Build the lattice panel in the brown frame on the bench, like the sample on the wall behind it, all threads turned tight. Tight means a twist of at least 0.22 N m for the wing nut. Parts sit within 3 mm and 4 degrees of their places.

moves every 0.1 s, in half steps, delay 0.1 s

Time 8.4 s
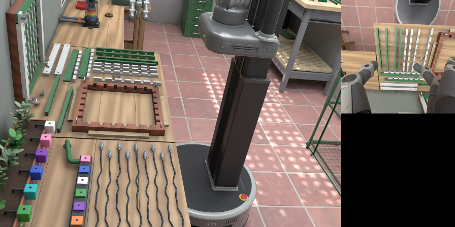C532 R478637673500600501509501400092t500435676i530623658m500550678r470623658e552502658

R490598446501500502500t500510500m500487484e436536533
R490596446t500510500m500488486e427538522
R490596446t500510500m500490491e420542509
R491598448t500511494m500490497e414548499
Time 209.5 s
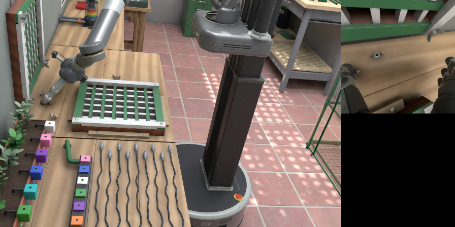C532 R405698589442576530523480595152t500380655i530619660m500618660r470619660e473597650

R522500507
R514500503
R504496500
R500484500
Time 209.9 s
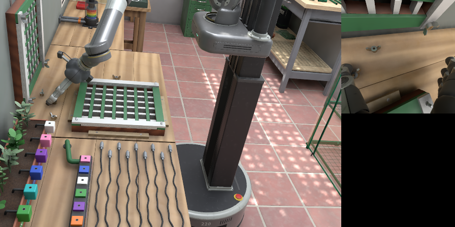C532 R410698590442576530523480595152t500380655i530619660m500618660r470619660e473596652

R500470500
R500464500
R503470501
R503482501
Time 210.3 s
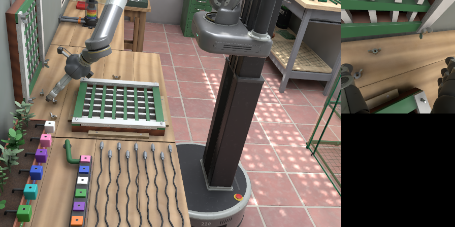C532 R410692590442576530523480595152t500380655i530619660m500618660r470619660e474592653

hold
hold
hold
R478508526494496500500
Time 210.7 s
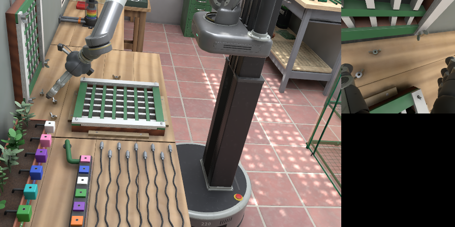C532 R410690590443576530523480595152t500380655i530619660m500618660r470619660e474591653

R459516550487490501500
R460522552487490501500
R471524537492494501500
R486516514496496501500
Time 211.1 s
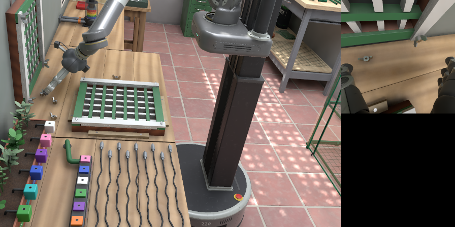C532 R403694599441578521518487598152t500380655i530619660m500618660r470619660e478594664

hold
R501500502
hold
R500502500
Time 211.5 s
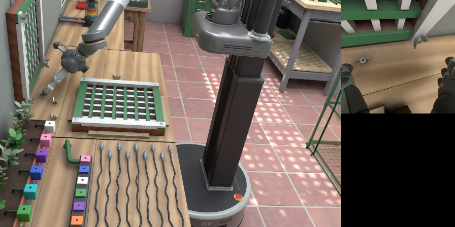C532 R402695600440578520516488598152t500380655i530619660m500618660r470619660e479596666

R500510500
R500518500
R500522500
R500522500e502522499
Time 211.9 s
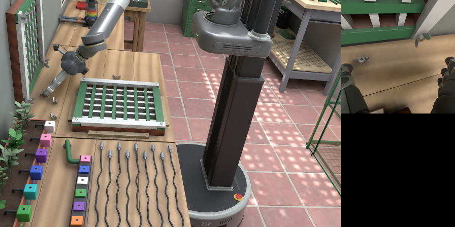C532 R402698600440578520516488598152t500380655i530619660m500618660r470619660e479597666

R497512497
R490502491
R485500482
R479500478
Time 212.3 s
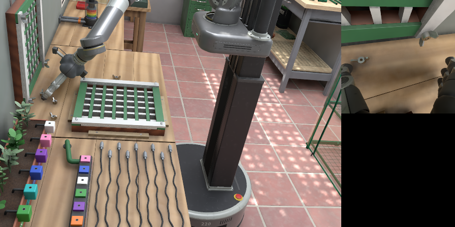C532 R400700598440578520516488598152t500380655i530619660m500618660r470619660e479601665

R482500481
R486500486
R490498495
R491500504
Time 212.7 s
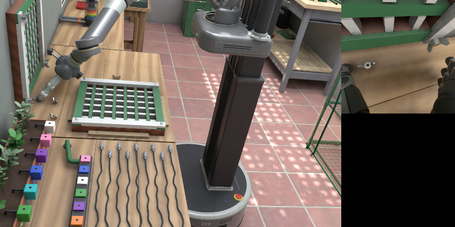C532 R397700595440578520516488598152t500380655i530619660m500618660r470619660e477602660

R489500511
R487500516
R485500517
R484500515
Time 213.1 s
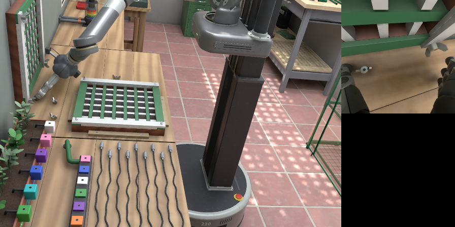C532 R394700597440578520516488598152t500380655i530619660m500618660r470619660e477602661

R484498515
R488498513
R493500509
R498500507
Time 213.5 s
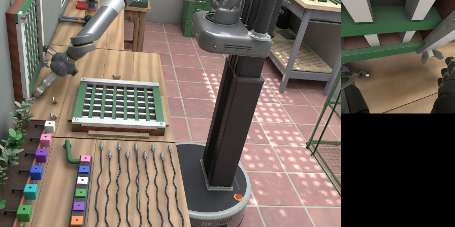C532 R391700600440578520516488598152t500380655i530619660m500618660r470619660e478602662

R506500510
R514500514
R517500517
R518500519
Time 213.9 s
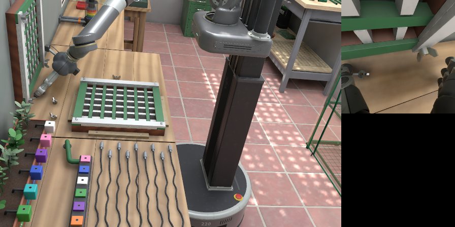C532 R393700602440578520516488598152t500380655i530619660m500618660r470619660e478602664

R518500519
R518500519
R518500519
R518500519
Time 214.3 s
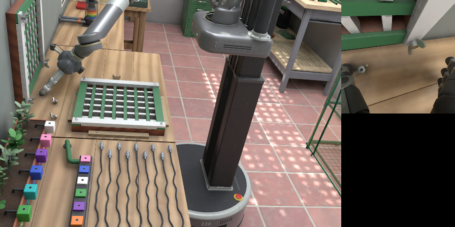C532 R397700607440578520516488598152t500380655i530619660m500618660r470619660e480600669

R518500519
R518500519
R520500518
R519500521
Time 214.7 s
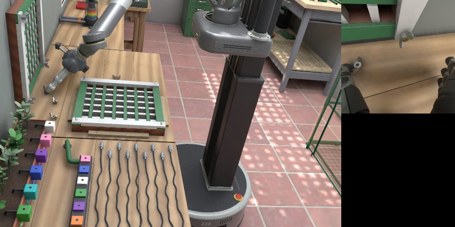C532 R401700611440578520516488598152t500380655i530619660m500618660r470619660e483599673

R518500519
R515500516e507488512
R508500510e502486506
R503496503
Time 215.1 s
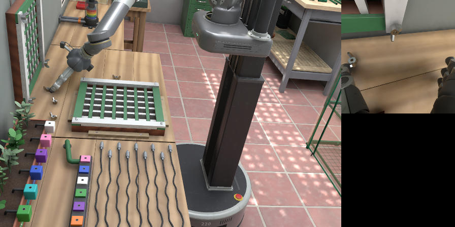C532 R405700615440578520516488598152t500380655i530619660m500618660r470619660e485597677

R502484499
R500468500
R501466502
R501470502
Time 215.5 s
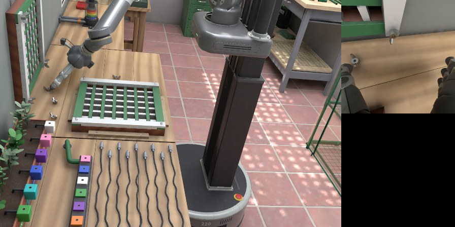C532 R405696615440578520516488598152t500380655i530619660m500618660r470619660e485594678

R501482502
hold
R500500500
hold
R500498500
R500490500
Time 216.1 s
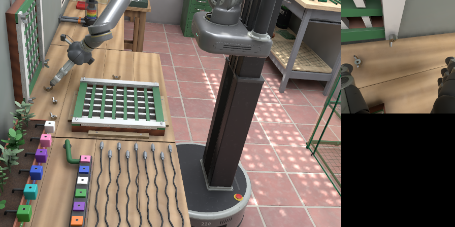C532 R405693615440578520516488598152t500380655i530619660m500618660r470619660e486591678

R500482500
hold
R500496500
hold
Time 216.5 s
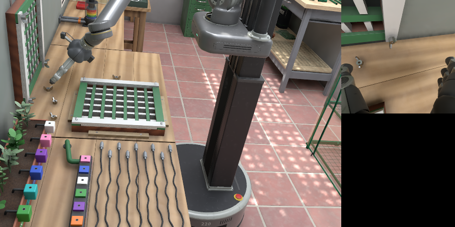C532 R405690615440578520516488598152t500380655i530619660m500618660r470619660e486589679

hold
Rt500502502m500499501
Rt500508507i500502499m500492506r500502499
Rt500517514i500504498m500482512r500504498
Rt500524518m500476516r500501501
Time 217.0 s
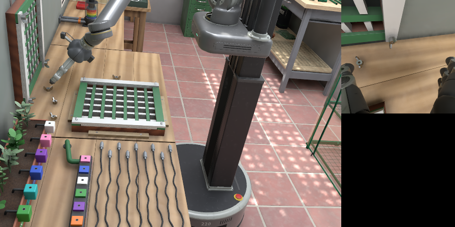C532 R405690615440578520516488598152t500383659i530620659m500615663r470620659e486589679

Rt500522515i500501500m500479513r500503498
Ri500502499r500502499
hold
hold
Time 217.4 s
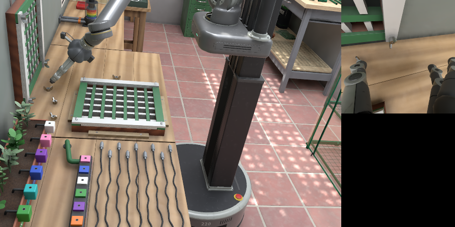C532 R405690615440578520516488598152t500405675i530624657m500592678r470624657e486589679

hold
R505482502499500498500t500509500m500491500
R512466504499500496500t500512500m500488500
R522468507499500492500t500511499m500489499
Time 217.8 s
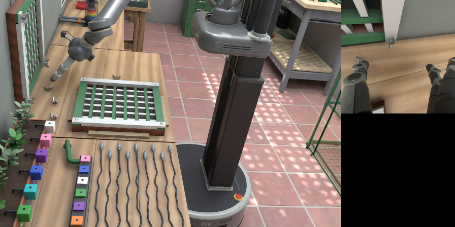C532 R406687615441578519516488598150t500412677i530625657m500585679r470625657e486588679

R529480508498498488500t500509499m500490499
R533490509498498488500t500508500m500489500
R537496512498498488500t500507500m500488500
R537500512497498486500t500507500m500488500
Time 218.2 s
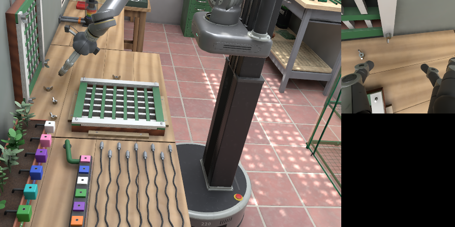C532 R413684617447583518514488598124t500424676i530625657m500571678r470625657e489582683

R537500512497500486500t500507500m500488500
R537498512497500486500t500507500m500488500
R538498509497498486500t500508499m500488500
R538500509498498488500t500508500m500488500
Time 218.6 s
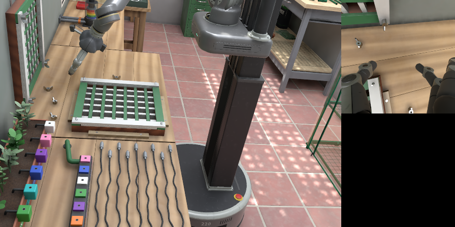C532 R421683620456588515512489599102t500431676i530625657m500557678r470625657e493580688

R536500510498498488500t500509499m500488494
R537500512497498486500t500509500m500488489
R537500512497500486500t500510500m500487483e518500519
R536498510497500486500t500510500m500489487
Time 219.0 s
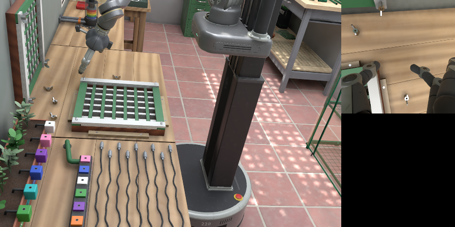C532 R430684622464592512510490599076t500441676i530625657m500540670r470625657e497578692

R538500509497500486500t500510499m500489493
R537500512497500486500t500512493m500490498
R537500512497498486500t500512488m500489500
R536500510498498488500t500513484m500495500
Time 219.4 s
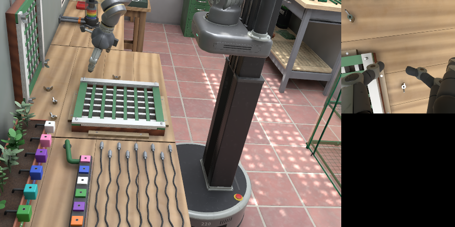C532 R438683624473596510509492599050t500454673i530625657m500527660r470625657e501578695

R536500510498500488500t500512488m500495500
R537498512497500486500t500509493
R537500512497500486500t500507497
R536506510497498486500t500505500e517504515
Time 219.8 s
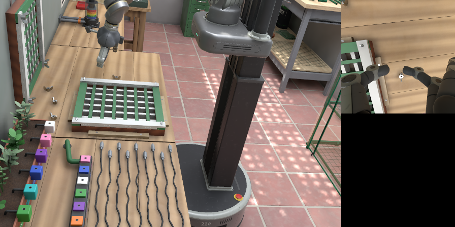C532 R447683627483598508507494600030t500468658i530625657m500521660r470625657e505576699

R536514510497498486500t500505501e513510512
R537524512497500486500t500502500m500499499e511516511
R536532510498500488500t500503499i500498502m500496498r500497502
R536534510498500488500t500504500i500499500m500501500r500500499
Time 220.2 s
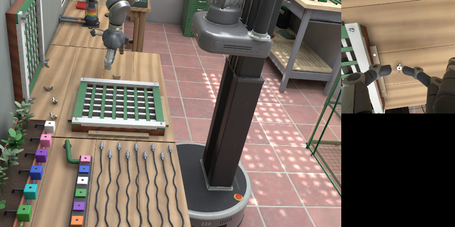C532 R455687629492600505506495600025t500472658i530625657m500520660r470624657e508578702

R533532509498500488500t500501500m500499500r500500499
R524524508499500492500t500503499i500497502m500497499r500496503
R515516505498500494500t500501500i500503497m500500501r500501499
Rt500503500i500503497m500502501r500501500
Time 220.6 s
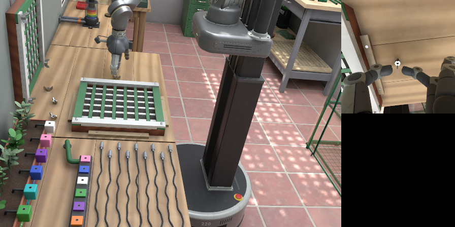C532 R462694631500600504505496600020t500475657i530618663m500518659r470622659e510581703

Ri500507494
Rr500502499
hold
R500502500i500504496
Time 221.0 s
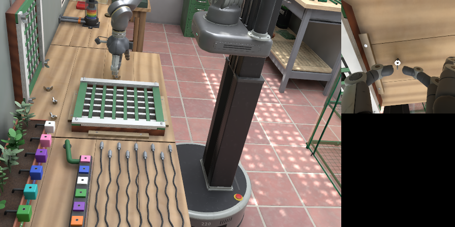C532 R462694631500600503505497600020t500477658i530622660m500520660r470625657e510582704

R500508500
R500514500i500503497
R500524500
R500530500
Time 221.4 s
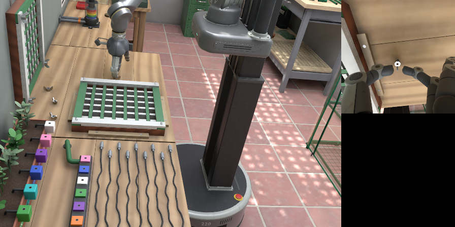C532 R462697631500600503506497600020t500477658i530622660m500520660r470625657e510583703

R500526500e494520496
R500518500502500499500e494518496
R500510500
hold
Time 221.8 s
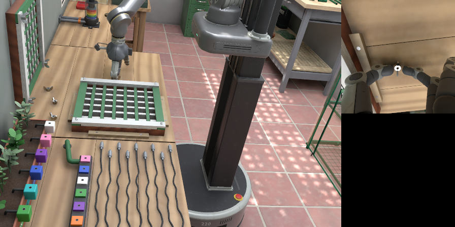C532 R462702631501600504505496600020t500477658i530622659m500520660r470625657e508587703

Rt500504500i500502498m500496500
Rt500505500m500495500
Rm500495500
Rt500504500m500495500
